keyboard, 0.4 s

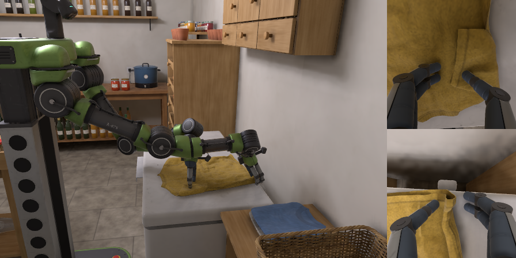R 282 603 1103, 36 93 10, 29 -1 -96, 43, tips 0 -31 145, 12 29 146, -12 30 146. L -5 613 1081, 0 100 1, -8 1 -100, 37, tips 0 28 145, 12 -27 147, -12 -27 147. Base. Camera 1484, 0 32 95, 100 -1 0

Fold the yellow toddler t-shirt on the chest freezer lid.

R> d2 w2 x13 thumb 0 6 0 index 0 -5 0 middle 0 -5 0 L> s8 x17 thumb 0 -7 1 index 0 7 0 middle 0 7 0
